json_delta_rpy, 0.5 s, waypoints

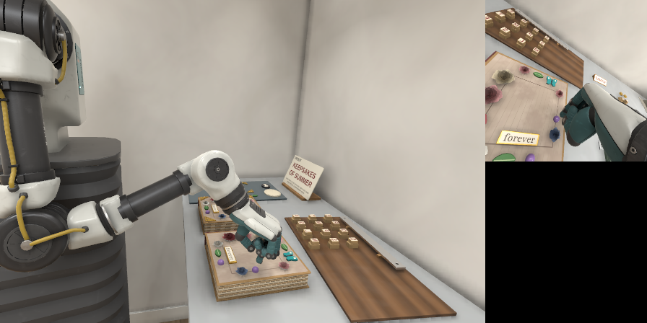R 405 -316 72, 0 0 -100, 89 -45 0, 0, tips 21 44 80, 18 48 125, 6 43 74, -10 40 66, -22 39 60. Base. Camera 150 -733 398, 42 88 -23, 90 -42 5

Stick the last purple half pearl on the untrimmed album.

{"arm": {"position": {"x": -7.2, "y": 2.8, "z": -11.2}, "rotation": {"roll": 0.2, "pitch": -0.1, "yaw": -0.1}, "thumb": {"thumb_x": -0.7, "thumb_y": 0.4, "thumb_z": 0.4}, "index": {"index_x": 0.0, "index_y": 0.2, "index_z": 0.3}, "middle": {"middle_x": 0.0, "middle_y": 0.0, "middle_z": -0.1}, "ring": {"ring_x": 0.4, "ring_y": 0.6, "ring_z": 0.9}, "little": {"little_x": 0.3, "little_y": 0.2, "little_z": 0.2}}}
